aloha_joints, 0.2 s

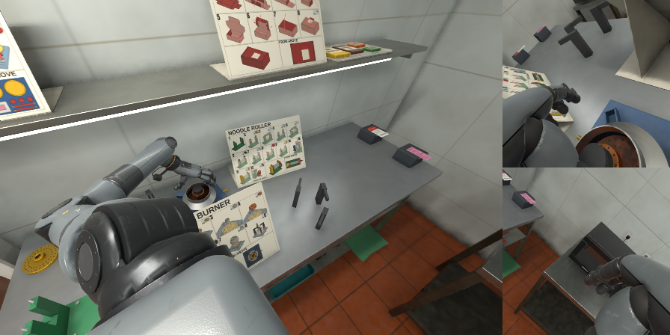R joints 45 99 -13 100 -85 83 -159, 511 -330 586, 0 0 -100, 100 0 0, 96, tips 17 -13 122, 29 106 123, 6 107 125, -18 107 121. L joints -39 50 38 83 99 -69 -74, 226 659 137, 1 0 -100, -91 41 -1, 96, tips 17 35 108, 31 -127 110, 6 -126 111, -19 -114 113. Torso joints 858. Base. Head 54 43. Camera 98 68 768, 43 60 -68, 81 -58 0
[-0.673, 0.873, 0.669, 1.456, 1.723, -1.209, -1.285, 1.00, 0.017, 0.035, 0.108, 0.031, -0.127, 0.110, 0.006, -0.126, 0.111, -0.019, -0.114, 0.113, 0.790, 1.735, -0.233, 1.746, -1.488, 1.441, -2.777, 1.00, 0.017, -0.013, 0.122, 0.029, 0.106, 0.123, 0.006, 0.107, 0.125, -0.018, 0.107, 0.121, 0.858, 0.000, 0.000, 0.000, 0.951, 0.749]

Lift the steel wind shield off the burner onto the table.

[-0.673, 0.873, 0.669, 1.456, 1.723, -1.209, -1.285, 1.00, 0.016, 0.037, 0.106, 0.032, -0.130, 0.107, 0.006, -0.131, 0.107, -0.020, -0.130, 0.105, 0.790, 1.735, -0.234, 1.746, -1.488, 1.441, -2.778, 1.00, 0.017, -0.013, 0.122, 0.029, 0.106, 0.124, 0.006, 0.107, 0.125, -0.018, 0.107, 0.121, 0.858, 0.000, 0.000, 0.000, 0.951, 0.749]
